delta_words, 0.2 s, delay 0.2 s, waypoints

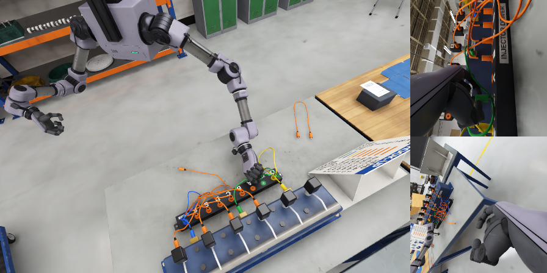R -764 620 623, 97 18 18, 0 71 -71, 12, tips 16 27 108, 23 65 109, 5 43 74, -11 40 66, -27 38 59. L 139 827 372, 68 53 -51, 38 35 86, 2, tips 13 -33 108, 22 -56 110, 5 -45 62, -12 -43 56, -28 -40 51. Base. Camera 893, -11 79 60, 99 13 0

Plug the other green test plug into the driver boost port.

R right 0 cw 1 tipleft 1 open 1t499500500i500500500m500500500r500500501l500500500 L right 8 up 1 near 6 tipaway 0 close 2t502493498i500507497m500500500r500501501l500501500 B500500500
